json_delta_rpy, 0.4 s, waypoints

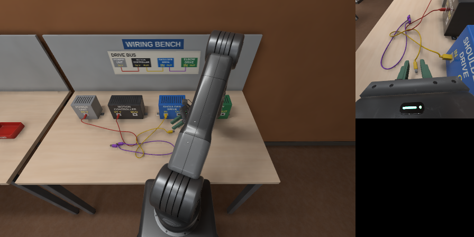R 498 21 70, -17 77 -62, 97 22 1, 29. Base. Head 0 48. Camera -89 -1 777, 67 0 -74, 0 -100 0

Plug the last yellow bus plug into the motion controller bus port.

{"arm": {"position": {"x": 1.7, "y": -6.2, "z": -2.9}, "rotation": {"roll": -5.2, "pitch": -0.9, "yaw": 3.1}}}
